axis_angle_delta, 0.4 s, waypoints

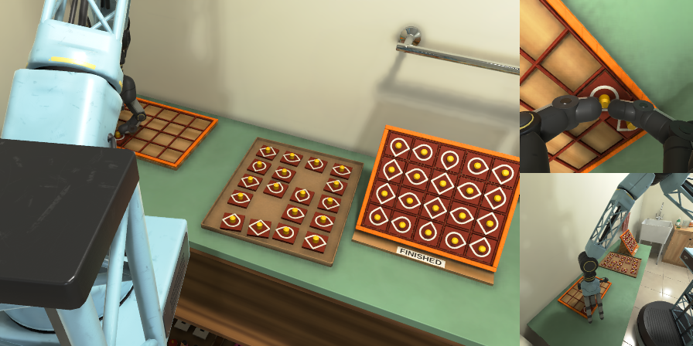R 712 200 32, -3 7 -100, -46 89 7, 6, tips 0 -17 158, 30 111 167, 0 12 160, -30 111 167. Camera -283 -245 772, 76 4 -64, 9 -100 4

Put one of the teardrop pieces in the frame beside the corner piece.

position: 0.0 0.0 -0.7; rotation: 0.65 0.74 0.14 0.5; gripper: 0.0; thumb: 0.0 0.1 -0.1; index: 0.0 0.0 0.0; middle: 0.0 -0.3 -0.1; ring: 0.0 0.0 0.0
